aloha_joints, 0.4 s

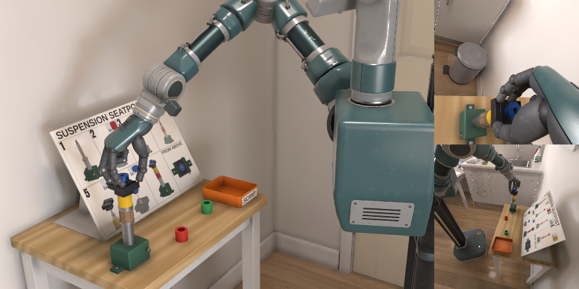R joints 140 30 -146 110 109 -24 27, 539 -60 976, -1 -1 -100, 82 57 -1, 31, tips 15 23 124, 27 63 124, 6 74 126, -10 41 66, -22 39 60. Torso joints 611. Base. Camera 139 978 1469, 18 -92 -36, -98 -18 -3
[2.439, 0.525, -2.548, 1.914, 1.904, -0.417, 0.468, 0.32, 0.015, 0.023, 0.124, 0.027, 0.063, 0.124, 0.006, 0.074, 0.126, -0.010, 0.041, 0.066, -0.022, 0.039, 0.060, 0.611, 0.000, 0.000, 0.000]

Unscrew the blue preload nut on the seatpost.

[2.476, 0.403, -2.528, 1.958, 1.479, -0.661, 1.408, 0.35, 0.015, 0.023, 0.124, 0.023, 0.072, 0.125, 0.006, 0.071, 0.126, -0.010, 0.041, 0.066, -0.022, 0.040, 0.059, 0.611, 0.001, -0.001, -0.004]
